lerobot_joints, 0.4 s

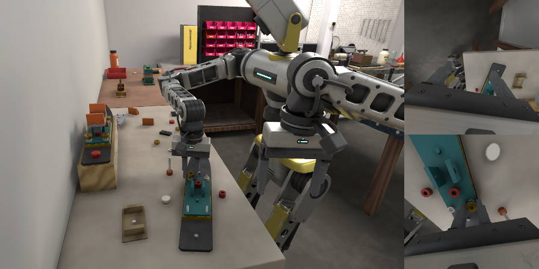R joints 76 9 -88 95 76 -91 26, 377 40 42, 1 0 -100, 87 -49 0, 23. L joints 124 86 -105 116 101 -106 96, 333 391 217, 0 0 -100, 90 -43 0, 88. Torso joints 420. Base. Camera 663 697 514, -40 -81 -42, -91 42 3
{"right_j1.pos": 75.7, "right_j2.pos": 8.6, "right_j3.pos": -88.1, "right_j4.pos": 95.4, "right_j5.pos": 75.6, "right_j6.pos": -90.9, "right_j7.pos": 25.5, "right_grip.pos": 21, "left_j1.pos": 124.2, "left_j2.pos": 85.5, "left_j3.pos": -105.1, "left_j4.pos": 115.8, "left_j5.pos": 100.7, "left_j6.pos": -106.1, "left_j7.pos": 95.8, "left_grip.pos": 80, "t1.pos": 419.8, "forward.pos": 0.0, "left.pos": 0.0, "turn_left.pos": 0.0}

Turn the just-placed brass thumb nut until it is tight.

{"right_j1.pos": 74.9, "right_j2.pos": 8.5, "right_j3.pos": -88.5, "right_j4.pos": 94.8, "right_j5.pos": 74.8, "right_j6.pos": -90.3, "right_j7.pos": 26.4, "right_grip.pos": 0, "left_j1.pos": 124.1, "left_j2.pos": 85.4, "left_j3.pos": -105.1, "left_j4.pos": 115.5, "left_j5.pos": 100.7, "left_j6.pos": -106.0, "left_j7.pos": 95.7, "left_grip.pos": 80, "t1.pos": 419.6, "forward.pos": 0.0, "left.pos": 0.0, "turn_left.pos": 0.0}
